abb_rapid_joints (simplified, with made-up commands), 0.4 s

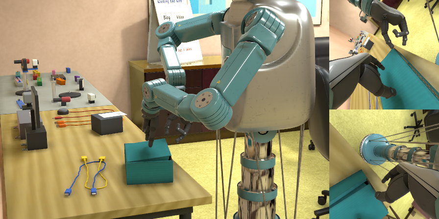R joints 82 35 -123 122 58 -36 -102, 306 -53 889, 51 56 -66, -80 2 -60, 19, tips 15 23 124, 16 71 126, 6 43 74. L joints 41 30 -62 106 53 -61 -25, 395 35 901, 13 3 -99, -14 99 2, 44, tips 15 -6 125, 15 -87 126, 6 -44 74. Torso joints 396. Base. Camera 410 1787 1416, -4 -97 -23, -100 5 -2
T_ROB_R: MoveAbsJ [81.8,35.0,-123.4,122.1,58.5,-35.6,-102.5], v10, fine, tool0;
T_ROB_R: g_MoveTo 19.0;
T_ROB_R: Set_thumb [15.5,23.0,124.1];
T_ROB_R: Set_index [15.6,70.6,125.8];
T_ROB_R: Set_middle [6.4,43.4,74.1];
T_ROB_L: MoveAbsJ [40.6,29.9,-62.0,105.8,53.4,-60.7,-24.7], v10, fine, tool0;
T_ROB_L: g_MoveTo 44.1;
T_ROB_L: Set_thumb [14.7,-6.2,124.5];
T_ROB_L: Set_index [15.1,-87.1,125.6];
T_ROB_L: Set_middle [6.5,-43.6,74.3];
Set_torso [395.9];
Set_base [0.0,0.0,0.0];

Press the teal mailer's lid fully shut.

T_ROB_R: g_MoveTo 19.4;
T_ROB_R: Set_thumb [15.2,22.2,124.7];
T_ROB_R: Set_index [15.6,70.5,125.8];
T_ROB_R: Set_middle [6.3,43.4,73.9];
T_ROB_L: MoveAbsJ [39.5,31.4,-64.2,107.7,55.7,-58.0,-32.7], v60, fine, tool0;
T_ROB_L: g_MoveTo 43.8;
T_ROB_L: Set_thumb [14.8,-6.2,124.5];
T_ROB_L: Set_index [15.1,-87.5,125.9];
T_ROB_L: Set_middle [6.4,-43.6,74.0];
Set_base [0.0,-0.1,0.0];
